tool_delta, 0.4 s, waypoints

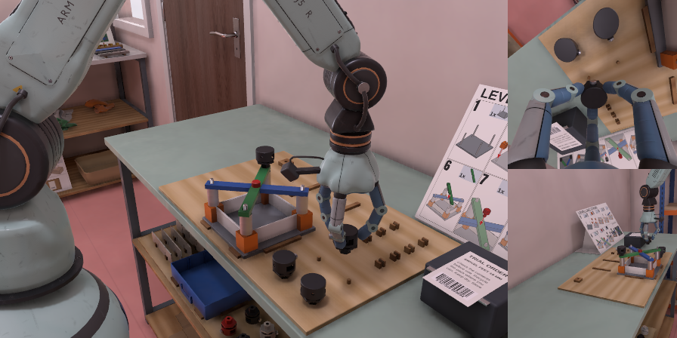R 134 412 628, 1 100 0, 45 -1 89, 35, tips 0 -23 146, 23 13 146, -23 14 146. Base. Camera 517, -1 42 91, 100 3 0

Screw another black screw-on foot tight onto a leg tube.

R579521463500501496485t500509496i490495496m510493496
